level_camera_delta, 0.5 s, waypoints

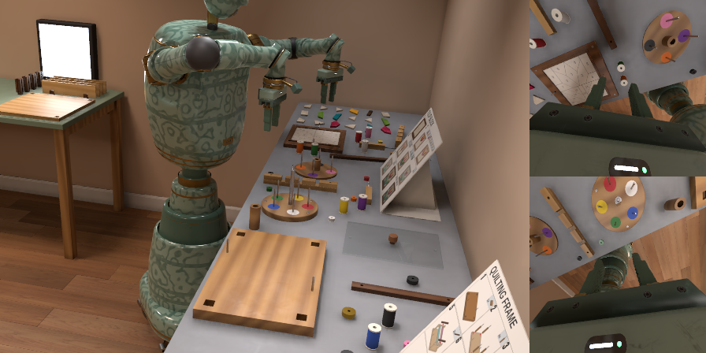R 52 516 1695, 0 100 1, -41 1 -91, 50. L 280 540 2159, 0 100 0, -69 0 -72, 41. Base. Camera 778, 2 38 93, 100 -6 0

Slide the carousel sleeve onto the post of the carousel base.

R469615350499467501495 L472648505500527500500
